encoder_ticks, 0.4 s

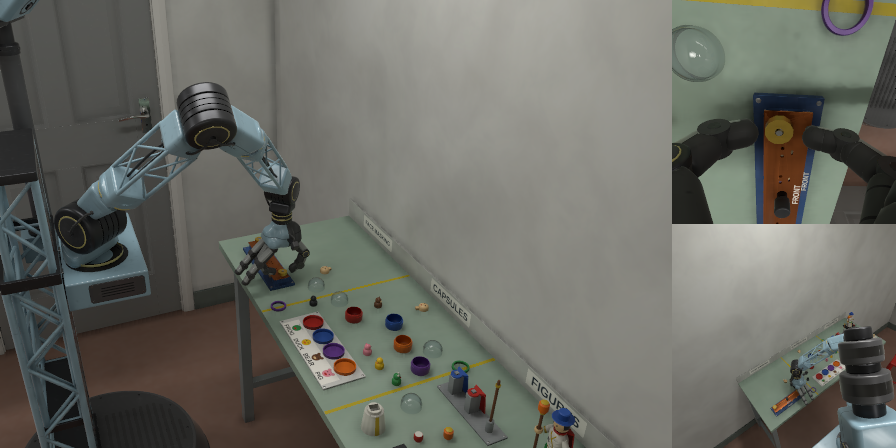R joints 49 45 57 125 123 -45 45, 570 -30 46, -2 0 -100, -100 -3 2, 40, tips 0 -36 162, 30 123 158, 0 27 159, -30 124 157. Torso joints 461. Base. Camera 14 -1658 1138, 36 80 -47, 92 -40 2
2609,2555,2698,3475,3446,1541,2563,40,0,-36,162,30,123,158,0,27,159,-30,124,157,461,0,0,2048

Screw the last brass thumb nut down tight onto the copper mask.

2603,2560,2687,3476,3436,1548,2571,38,0,-32,158,30,126,157,0,28,160,-30,125,157,461,0,0,2048
